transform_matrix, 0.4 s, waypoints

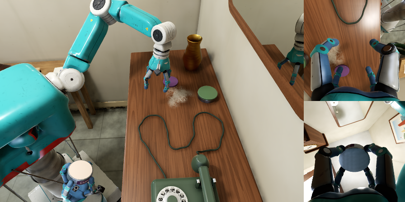R 398 87 104, 11 45 88, -93 -27 26, 64, tips 0 -37 123, 38 0 123, 0 40 123, -40 0 123. L 310 523 111, -3 -19 -98, -16 -97 19, 95, tips 0 54 123, 54 0 123, 0 -54 123, -54 0 123. Camera 742 74 688, -48 46 -74, 73 68 -5
right matrix: -0.356 -0.928 0.114 0.398 0.849 -0.270 0.453 0.087 -0.390 0.258 0.884 0.104; gripper: 0.064; thumb: 0.000 -0.037 0.123; index: 0.038 0.000 0.123; middle: 0.000 0.040 0.123; ring: -0.040 0.000 0.123
left matrix: 0.986 -0.163 -0.027 0.310 -0.165 -0.968 -0.190 0.523 0.005 0.192 -0.981 0.111; gripper: 0.095; thumb: 0.000 0.054 0.123; index: 0.054 0.000 0.123; middle: 0.000 -0.054 0.123; ring: -0.054 0.000 0.123

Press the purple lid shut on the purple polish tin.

right matrix: -0.357 -0.927 0.115 0.397 0.848 -0.270 0.455 0.087 -0.391 0.260 0.883 0.104; gripper: 0.049; thumb: 0.000 -0.023 0.119; index: 0.018 0.002 0.118; middle: -0.002 0.018 0.118; ring: -0.019 0.002 0.118
left matrix: 0.995 -0.094 -0.016 0.288 -0.095 -0.990 -0.105 0.622 -0.006 0.106 -0.994 0.105; middle: 0.000 -0.055 0.123
